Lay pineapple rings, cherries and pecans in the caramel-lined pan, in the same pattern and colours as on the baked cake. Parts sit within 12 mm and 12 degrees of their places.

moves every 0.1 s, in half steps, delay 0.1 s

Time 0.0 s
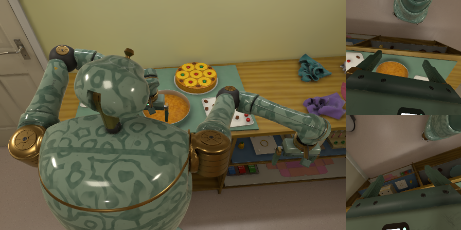C548 R613706372500600501400500505110e553660414 L480697421500600500400500504110e410622424

hold
B501502496
B505506484
L498500499 B511511469
B516516455
B520520443
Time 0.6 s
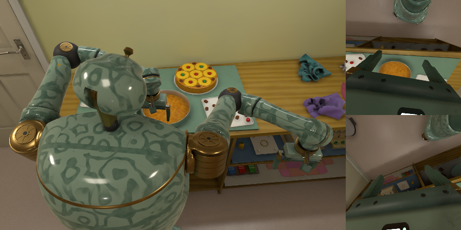C548 R612706366500600501401500511110e555660412 L482697423500600500401500511110e412622429

R498498499 B523523435
B524524431
B525525429
B524524431
B522522438
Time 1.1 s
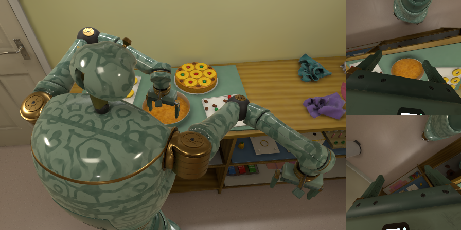C548 R603706343500600501407500536110e560660402 L493697431500600500406500535110e426622453

B518518448
B514514460
B509509474
hold
hold
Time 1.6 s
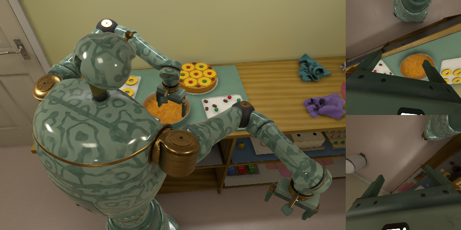C548 R596706330500600501413500550110e562660394 L500697434500600500413500550110e440622468

hold
hold
hold
L485506517500496500486
L469512531500492500500
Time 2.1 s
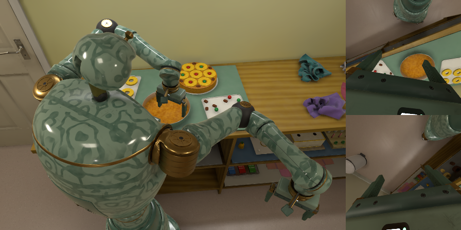C548 R596706330500600501413500550110e562660394 L500697435500600500413500549104e440622468

L451520549500488500500
L437524564500484500500
L430528572500482500500
L430530574500482500500
L430528572500482500500
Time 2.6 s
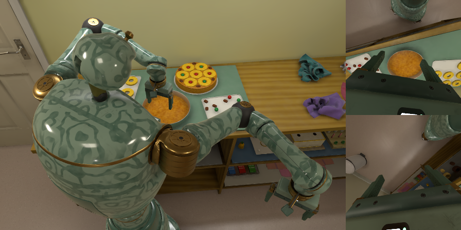C548 R596706330500600501413500550110e562660394 L485704450501600500407501537096e424624476

L430528572499482502500
L430528572501482502500
L430530574502482501500
L430530572500482500500
L432528573500482500500
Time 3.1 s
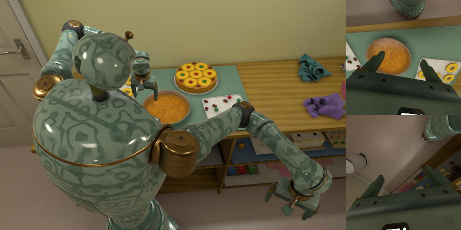C548 R596706330500600501413500550110e562660394 L466712471501600500402501520096e401628480

L432528575501482502500
L430528574501482502500
L432528573502482501500
L430530572502482501500
L430530572500482500500
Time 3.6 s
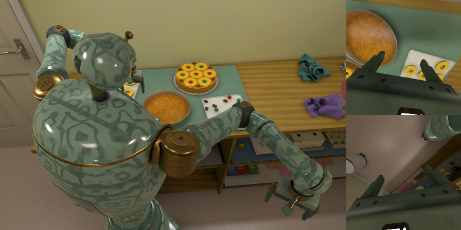C548 R596706330500600501413500550110e562660394 L447720491500600500400500503096e384633478

L432528573500482500500
L432528573502482501500
L432528575502482501500
L430528574502482501500
L430528574502482501500
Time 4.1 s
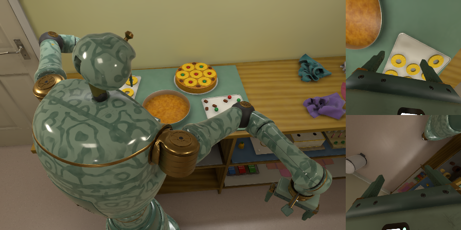C548 R596706330500600501413500550110e562660394 L428728511500600500401500486096e375638476

L430530572502482501500
L432528573500484500500
L435526571500484500500
L438526568501484502500
L452520553501486502500
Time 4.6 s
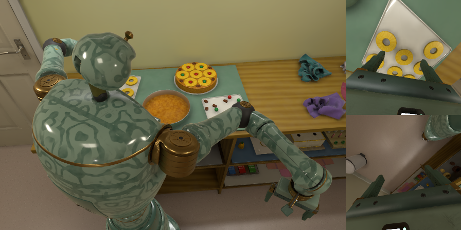C548 R596706330500600501413500550110e562660394 L409736531501600499405500470096e376646476

L467514537502490501500
L485506519
hold
hold
hold
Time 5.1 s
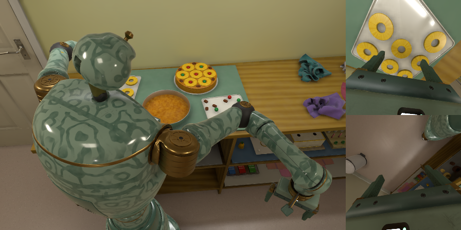C548 R596706330500600501413500550110e562660394 L403739538500600500406500465096e381651477

hold
L499498502
hold
R500498500e504500501 Le498498501
Re506500502
Re508500502 Le489502501
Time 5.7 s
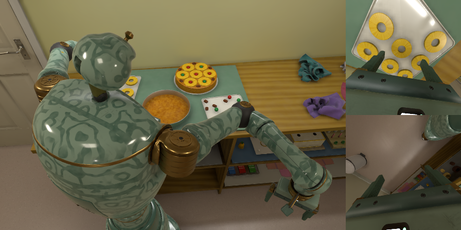C548 R596706330500600501413500550110e562660394 L403739538500600500406500465096e381651477

Re508500502 Le489504501
Re508502502 Le489506501
Re508502502 Le487506501
Re510502503 Le487508501
Re512502503 Le485510500
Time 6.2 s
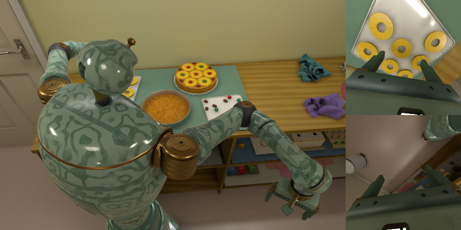C548 R596705330500600501413500550110e564660395 L403739538500600500406500465096e378652477

R500498500e511502505 Le485510500
Re511502505 Le485512500
Re512502503 L500496500e484514500
Re512504503 Le484516500
R500498500e512504503 Le484518500
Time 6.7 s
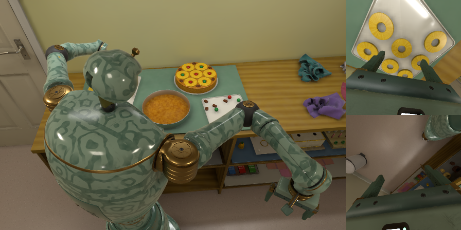C548 R596705330500600500413500550110e567661396 L403739538500600500406500465096e374656478

Re512504503 Le485520500
Re512504503 Le484522500
Re510504503 Le486524498
Re510504501 Le488524499
Re510504501 Le488524499
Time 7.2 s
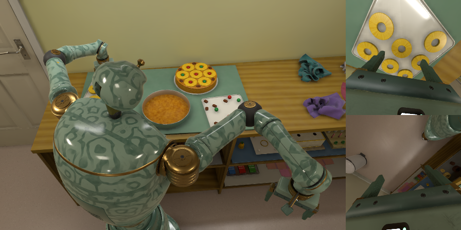C548 R596705330500600500413500550110e570662397 L403739538500600500406500465096e370662477

R500500500e510506501 Le488528499
Re508506502 Le488530499
Re508504500 Le490528499
R500500500502500499500e506504502 Le489526501
Re506506500 L501500498e491528502
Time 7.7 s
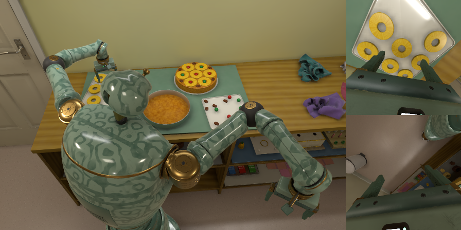C548 R596705330500600500413500549110e573664398 L403738538500600500406500465096e366669477

Re506506500 Le494528500
Re506508500 L500500500e493530502
Re504508501 Le496534501
Re502506501 Le496532501
Re502508501 Le495530503
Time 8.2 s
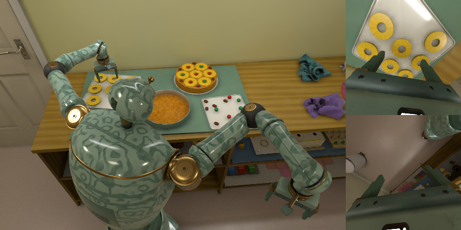C548 R596705330500600501413500550110e574665398 L403739538500600500406500465096e364677477

Re502508501 Le497530503
R500500500e502508501 L500500500e498532501
Re500510500 Le497534503
Re501510498 Le499536504
Re501510498 L500500500e499532504
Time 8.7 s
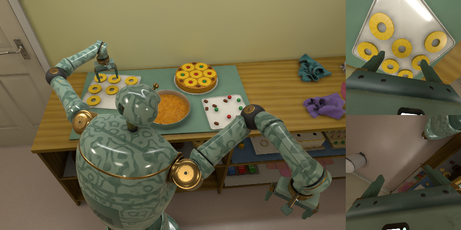C548 R596705330500600501413500549110e575667397 L403739538500600500406500465096e362686478

Re500508500 Le501524504
Re500506500 Le501520504
R501502498e500506500 Le501518504
Re499506502 Le501516502
R500502500e498506501 L500502500e501514502
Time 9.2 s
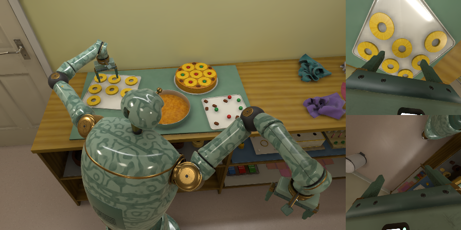C548 R596705330500600501413500549110e575669397 L403739538500600500406500465096e362693479

Le501512502
hold
L501500498
hold
hold
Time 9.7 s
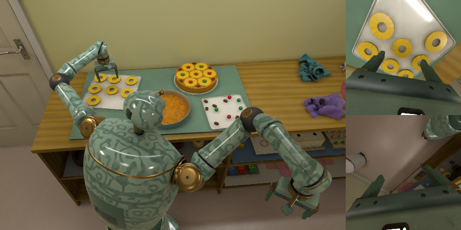C548 R596705330500600501413500549110e574669396 L403739538500600500406500465096e362695479

hold
hold
L500500500500496500500
L498508506500486500500e504510507
L499516512500476500500e504516507
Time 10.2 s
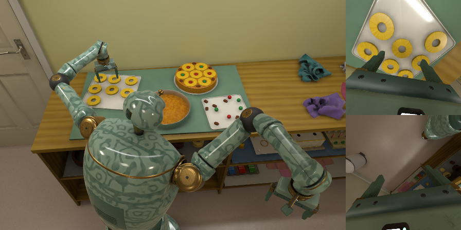C548 R596705330500600501413500549110e574670397 L403739538500600500407500464096e362695479

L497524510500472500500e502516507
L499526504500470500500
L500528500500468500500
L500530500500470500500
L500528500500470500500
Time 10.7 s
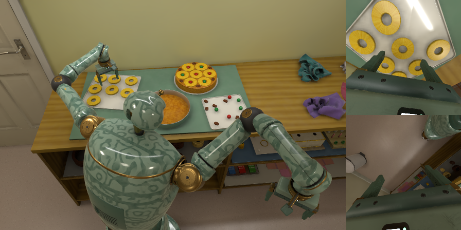C548 R596705330500600501413500549110e574670397 L403745540500600500419500441096e363699480

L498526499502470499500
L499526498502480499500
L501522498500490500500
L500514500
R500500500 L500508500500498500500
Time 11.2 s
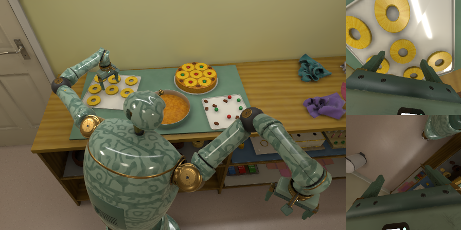C548 R596705330500600501413500549110e574670397 L403753540500600500434500425096e362702480

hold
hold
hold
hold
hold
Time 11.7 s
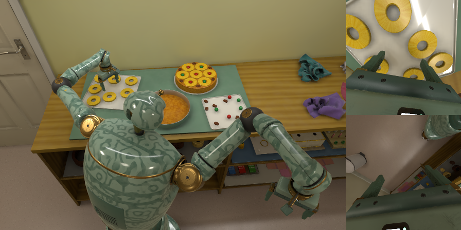C548 R596706330500600501413500549110e574670397 L403754540500600500435500424096e362703480

L497500481500490500500
L496500462500478500500
L495498449500470500500
L494498446500468500500
L497500451500476500500
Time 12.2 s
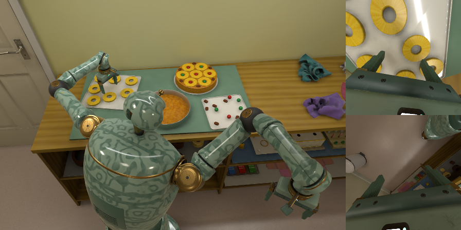C548 R596706330500600501413500549110e574670397 L402754533500600500446500416096e357705476

L498500462500486500500
L498498477500492500500
L499498489498498499500
L499500496
L499500498
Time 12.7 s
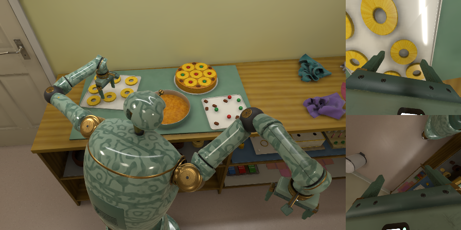C548 R596706330500600501413500549110e574670397 L402754525500600500458500409096e353709472

L499500498
hold
hold
L498510499500500500495
L498522499
L498530499
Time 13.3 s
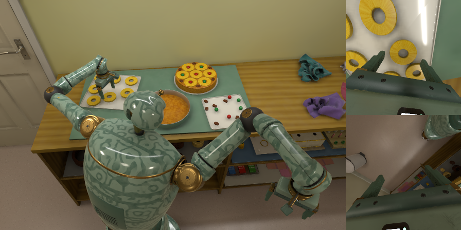C548 R596706330500600501413500549110e574670397 L401755525500600500457500409092e353709472

L501532498
L501526498
L500520500
L500510500
hold
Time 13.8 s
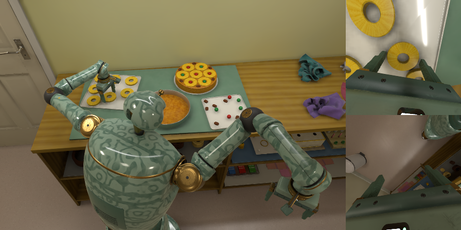C548 R596706330500600501413500549110e574670397 L401762525500600500457500409091e352710471

hold
L498500499500500500483
hold
hold
hold
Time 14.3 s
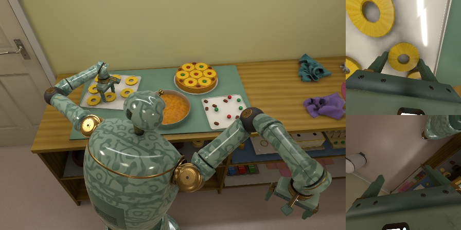C548 R596706330500600501413500549110e574670397 L401763525500600500457500409078e352711471

L501496498
L501476498
L507456498
L534444491
L564444480
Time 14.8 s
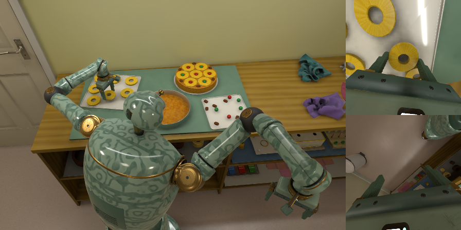C548 R596706330500600501413500549110e574670397 L403757524500600500458500409076e353710471

L586462472
L598482469e544464537
L600494467e550462537
L603496466
L605500466
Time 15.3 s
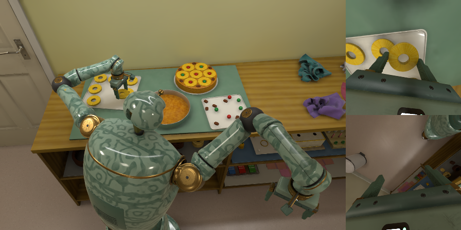C548 R596706330500600501413500549110e574670397 L427750516499600500457500410076e363701481

L605500466501500498500
L603500466
L603500466
L602500468
L604500468
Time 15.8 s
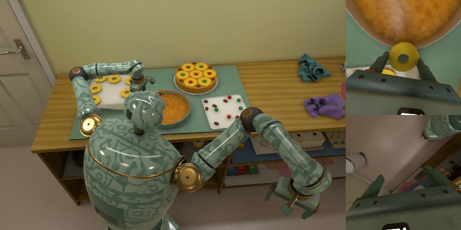C548 R596706330500600501413500549110e574670397 L456750508499600500457500410076e383695492

L604500468e596484522
L605502466e597488516
L600508467
L589516470
L561524481
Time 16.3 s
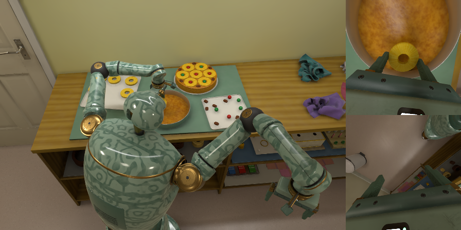C548 R596706330500600501413500549110e574670397 L483751499499600500457499410076e409692498

L529528491
L509520496
L504510499
hold
L500502500
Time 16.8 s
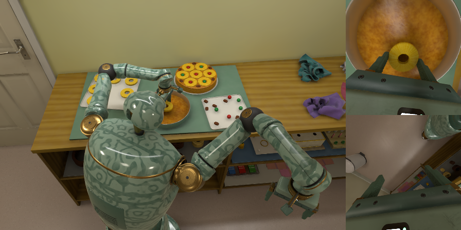C548 R596706330500600501413500549110e574670397 L490756497500600500457500410076e418695499

hold
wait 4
L499498498
hold
hold
L498498499
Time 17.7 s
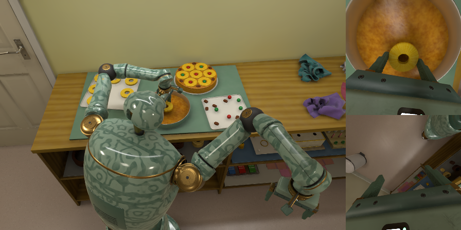C548 R596706330500600501413500549110e574670397 L490756497500600500457500410076e418695499

hold
L500500500
L502512501
L503524503
L501528502
L500522500502500501512
L499512498
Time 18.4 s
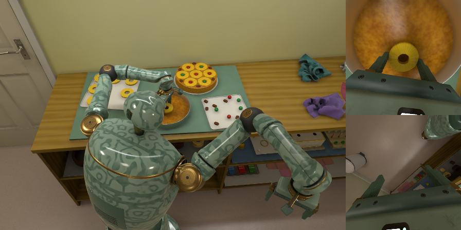C548 R596706330500600501413500549110e574670397 L490761498500600500457500410076e418698500

hold
hold
L500494500
L500478500
L495460503500500500509
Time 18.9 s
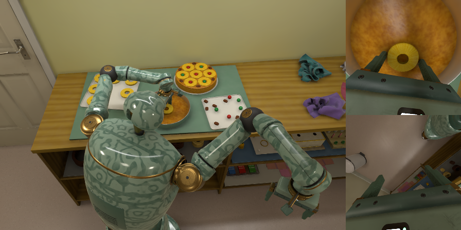C548 R596706330500600501413500549110e574670397 L490762498500600500457500409088e419698500

L474452513
L449450527
L429464539
L419480546
L415492547
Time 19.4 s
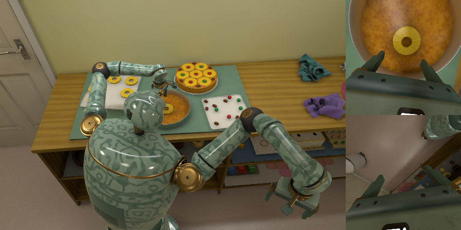C548 R596706330500600501413500549110e574670397 L480751503500600501457500410097e408693498

L415496547
L414498549
L414498549
L415498547
L415498547
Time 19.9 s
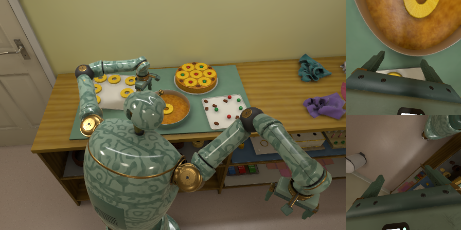C548 R596706330500600501413500549110e574670397 L457750516500600500457500410097e388694494

L414500549
L416502550
L419510544
L427518540
L453524527
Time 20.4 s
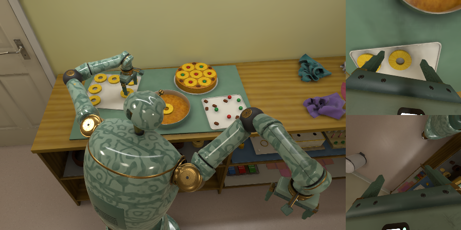C548 R596706330500600501413500549110e574670397 L434751529500600500457500410097e374697488

L480526511
L495518503
L498508499500500500500
L498502499
L501502498
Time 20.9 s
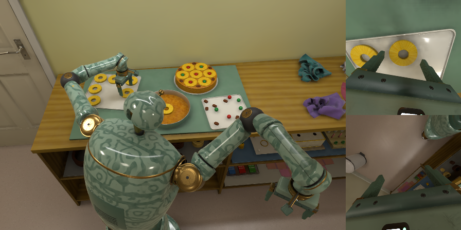C548 R596706330500600501413500549110e574670397 L428756533500600500457500410097e371700487

L501500498
hold
hold
hold
L500512500500500500494
L500526500
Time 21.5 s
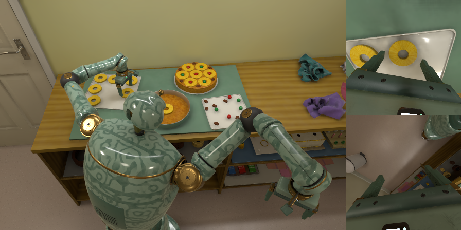C548 R596706330500600501413500549110e574670397 L428757533500600500457500410097e371700487

L500530500
L500524500
hold
L499502498
hold
